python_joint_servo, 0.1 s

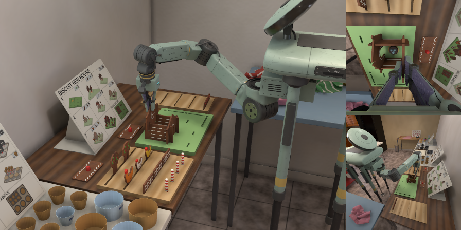R joints 35 114 -76 99 -67 109 -23, 667 117 159, 0 -18 -98, 100 3 -1, 6. Torso joints 555. Base. Camera 57 1610 926, 29 -85 -45, -95 -33 1
arm.servo_j([0.610, 1.995, -1.325, 1.724, -1.173, 1.896, -0.408])
arm.gripper.move(0.006)
torso.move(0.555)
base.move(0.000, 0.000, 0.000)

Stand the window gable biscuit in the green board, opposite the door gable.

arm.servo_j([0.612, 1.990, -1.329, 1.731, -1.177, 1.889, -0.405])
arm.gripper.move(0.008)
